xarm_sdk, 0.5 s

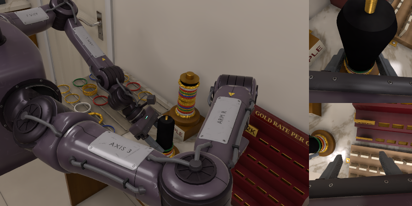R 474 -345 168, 19 20 -96, 21 -97 -16, 78. L 462 -144 71, 36 -68 -64, -88 -47 0, 65. Base. Camera -62 -659 797, 54 59 -61, 76 -65 5
right.set_servo_cartesian([474.0, -345.2, 167.6, -170.8, -13.2, 10.0])
right.set_gripper_position(603)
left.set_servo_cartesian([462.0, -144.3, 71.0, -179.9, -49.9, -62.3])
left.set_gripper_position(501)
base.move(0.0, 0.0, 0.0)

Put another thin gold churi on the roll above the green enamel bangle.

right.set_servo_cartesian([473.9, -344.9, 167.8, -170.8, -13.2, 10.0])
left.set_servo_cartesian([462.1, -144.1, 67.2, -180.1, -50.0, -62.2])
left.set_gripper_position(647)
base.move(0.1, 0.0, 0.0)
